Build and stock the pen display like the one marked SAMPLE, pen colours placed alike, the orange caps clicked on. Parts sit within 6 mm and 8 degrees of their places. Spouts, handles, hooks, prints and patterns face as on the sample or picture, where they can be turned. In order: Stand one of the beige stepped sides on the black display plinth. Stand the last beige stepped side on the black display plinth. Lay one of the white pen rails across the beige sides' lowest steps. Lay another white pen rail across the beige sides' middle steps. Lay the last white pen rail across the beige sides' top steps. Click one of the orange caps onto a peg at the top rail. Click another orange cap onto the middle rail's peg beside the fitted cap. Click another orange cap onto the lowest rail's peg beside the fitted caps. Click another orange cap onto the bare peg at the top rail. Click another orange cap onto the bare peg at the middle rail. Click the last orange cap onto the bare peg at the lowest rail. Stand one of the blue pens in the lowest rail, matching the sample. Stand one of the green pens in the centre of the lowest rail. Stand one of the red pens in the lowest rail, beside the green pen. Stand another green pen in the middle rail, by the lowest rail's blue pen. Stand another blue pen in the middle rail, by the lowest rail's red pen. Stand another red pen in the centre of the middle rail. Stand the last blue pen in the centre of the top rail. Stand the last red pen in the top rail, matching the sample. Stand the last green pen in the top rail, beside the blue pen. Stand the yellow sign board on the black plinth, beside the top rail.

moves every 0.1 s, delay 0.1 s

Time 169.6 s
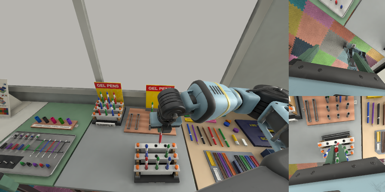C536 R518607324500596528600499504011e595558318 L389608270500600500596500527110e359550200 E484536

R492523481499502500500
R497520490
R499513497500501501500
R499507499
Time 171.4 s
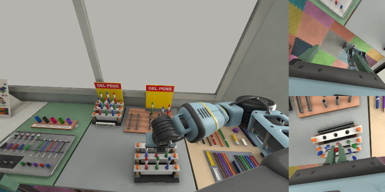C536 R516627319500596528600501499011e592568317 L389608270500600500596500527110e359550200 E484536

hold
hold
R500501500500500500511
hold
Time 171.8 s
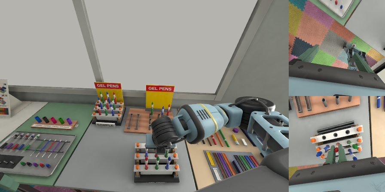C536 R516627319500596528600501499011e592568317 L389608271500600500596500527110e359550200 E484536

hold
hold
hold
hold
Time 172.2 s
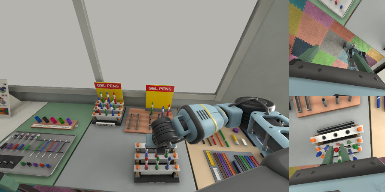C536 R516628319500596528600501499022e592569317 L389608270500600500596500527110e359550200 E484536

hold
R500493500
R500485501500500500503
R502483509
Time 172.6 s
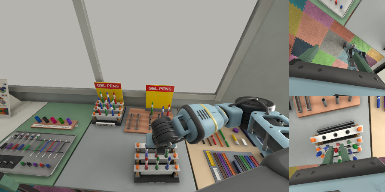C536 R516625319500596528600501499022e592567318 L389608270500600500596500527110e359550200 E484536

R505484521500499499500
R508490535500498499500
R511496545500497500500
R512501550500497500500
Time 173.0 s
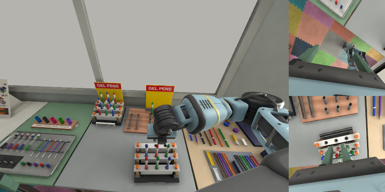C536 R519620331500596528600500501025e597563317 L389608270500600500596500527110e359550200 E484536

R512502552501497500500
R512502552501497500500
R512502552500497500500
R512503552500497500500
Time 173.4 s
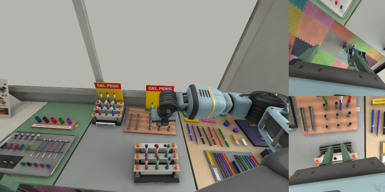C536 R524621354499596528600500506025e598562316 L389608270500600500596500527110e359550200 E484536

R512503552501497500500
R512502552501497500500
R512502551501496500500
R511502546
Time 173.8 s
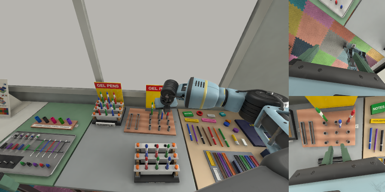C536 R530622377497596528599500511025e593562318 L389608270500600500596500527110e359550200 E484536

R508502539501498500500
R505501527501498500500
R503501515
R501500506
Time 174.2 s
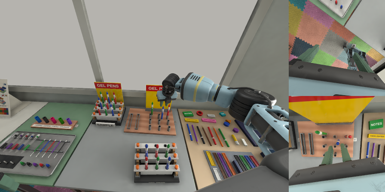C536 R533623391496596528599500514025e587562320 L389608270500600500596500527110e359550200 E484536

R501500502500500500500
hold
hold
hold
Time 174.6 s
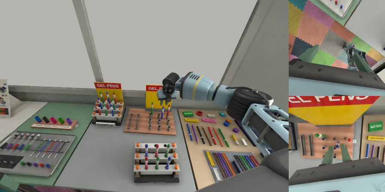C536 R534623393496596528599500514025e587562320 L389608270500600500596500527110e359550200 E484536

R500509500500502500500
R500517500500503500500
R500523499500502500500
R499524500
